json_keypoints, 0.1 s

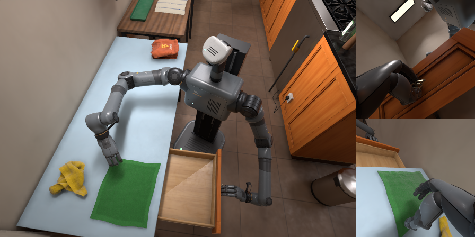R 607 -273 918, 0 0 -100, 57 82 0, 62, tips 17 7 124, 27 86 124, 6 86 125, -16 86 121. L 427 295 698, 37 -88 -31, -11 29 -95, 10, tips 17 -34 122, 25 -60 124, 6 -61 123, -14 -58 121. Base. Camera 777 167 1841, -48 -25 -84, -50 87 2
{"right": {"points": [607.9, -273.1, 1037.9, 584.0, -306.9, 917.9, 630.8, -239.1, 917.8], "thumb": [16.6, 7.2, 123.8], "index": [27.1, 86.1, 124.5], "middle": [5.6, 86.0, 124.6], "ring": [-16.1, 86.4, 120.9]}, "left": {"points": [383.4, 400.7, 735.1, 425.7, 299.8, 683.7, 429.2, 291.1, 712.3], "thumb": [17.3, -34.0, 122.1], "index": [24.7, -59.8, 123.5], "middle": [5.6, -61.3, 123.2], "ring": [-13.6, -58.4, 121.4]}, "base": [0.0, 0.0, 0.000]}

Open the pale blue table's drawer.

{"right": {"points": [607.1, -272.8, 1038.5, 583.2, -306.7, 918.6, 630.2, -238.7, 918.5], "thumb": [16.7, 7.1, 123.8], "index": [27.4, 86.4, 124.4], "middle": [5.6, 86.8, 124.6], "ring": [-16.5, 86.8, 120.7]}, "left": {"points": [380.5, 408.3, 736.2, 423.4, 306.0, 689.3, 425.7, 300.2, 708.4], "thumb": [19.8, -55.9, 113.2], "index": [23.7, -48.5, 119.2], "middle": [5.6, -57.4, 121.4], "ring": [-13.8, -58.1, 121.3]}}
